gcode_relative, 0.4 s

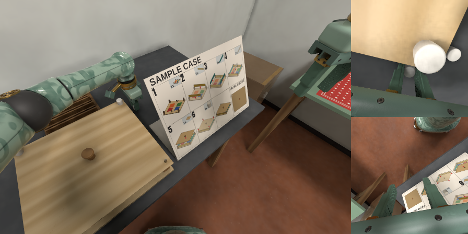R 404 -291 307, -1 -1 -100, -24 97 0, 52. L 616 181 17, 0 0 -100, 76 65 0, 20. Base. Head 0 52. Camera 162 0 516, 62 0 -79, 0 -100 0

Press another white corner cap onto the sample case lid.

T2 G91 G1 X-0.6 Y0.0 Z13.1 A0.0 B0.0 C0.0 S0.0
